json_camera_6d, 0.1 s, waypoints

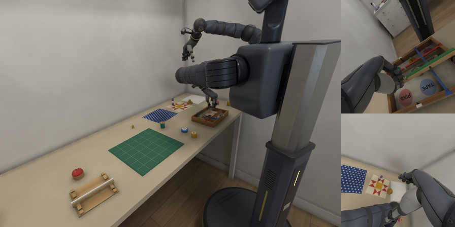R 119 -363 1098, 6 91 42, -46 -35 82, 96, tips 15 -12 123, 21 106 124, 4 106 125, -13 107 122, -28 104 102. L 295 -47 1185, 9 93 37, -76 -17 62, 0, tips 15 -39 125, 25 -54 126, 6 -55 126, -10 -43 56, -22 -42 51. Base. Camera 542, -6 -91 -42
{"right": {"position": [0.119, -0.363, 1.098], "rotation": [-0.888, 0.243, -0.391, -0.456, -0.348, 0.819], "gripper": 0.096, "thumb": [0.015, -0.012, 0.123], "index": [0.021, 0.106, 0.124], "middle": [0.004, 0.106, 0.125], "ring": [-0.013, 0.107, 0.122], "little": [-0.028, 0.104, 0.102]}, "left": {"position": [0.295, -0.047, 1.185], "rotation": [-0.639, 0.338, -0.690, -0.763, -0.170, 0.624], "gripper": 0.000, "thumb": [0.015, -0.039, 0.125], "index": [0.025, -0.054, 0.126], "middle": [0.006, -0.055, 0.126], "ring": [-0.010, -0.043, 0.056], "little": [-0.022, -0.042, 0.051]}, "base": [0.000, 0.000, 0.000]}

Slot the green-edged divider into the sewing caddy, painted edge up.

{"right": {"position": [0.119, -0.363, 1.098], "rotation": [-0.888, 0.243, -0.391, -0.456, -0.348, 0.819], "gripper": 0.096, "thumb": [0.015, -0.012, 0.123], "index": [0.021, 0.106, 0.124], "middle": [0.004, 0.106, 0.125], "ring": [-0.013, 0.107, 0.122], "little": [-0.028, 0.104, 0.102]}, "left": {"position": [0.295, -0.044, 1.187], "rotation": [-0.640, 0.325, -0.697, -0.764, -0.166, 0.624], "gripper": 0.000, "thumb": [0.017, -0.053, 0.120], "index": [0.023, -0.047, 0.123], "middle": [0.005, -0.048, 0.123], "ring": [-0.010, -0.043, 0.056], "little": [-0.022, -0.042, 0.051]}, "base": [0.000, 0.000, 0.000]}
